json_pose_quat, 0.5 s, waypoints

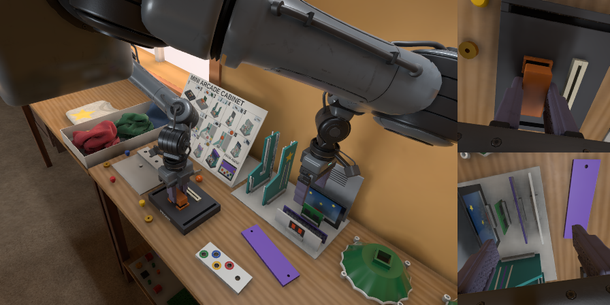R 450 -311 191, -2 0 -100, -100 1 2, 94. L 241 12 66, 0 -1 -100, 100 0 0, 29. Base. Camera -122 -534 728, 58 55 -60, 71 -70 6
{"right": {"position": [0.450, -0.311, 0.191], "rotation": [0.008, 0.702, -0.712, -0.007], "gripper": 0.094}, "left": {"position": [0.241, 0.012, 0.066], "rotation": [0.004, 0.709, 0.706, -0.002], "gripper": 0.029}, "base": [0.000, 0.000, 0.000]}

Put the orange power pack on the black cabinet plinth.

{"right": {"position": [0.451, -0.311, 0.192]}, "left": {"position": [0.242, 0.013, 0.058], "rotation": [0.004, 0.706, 0.708, -0.001], "gripper": 0.000}}
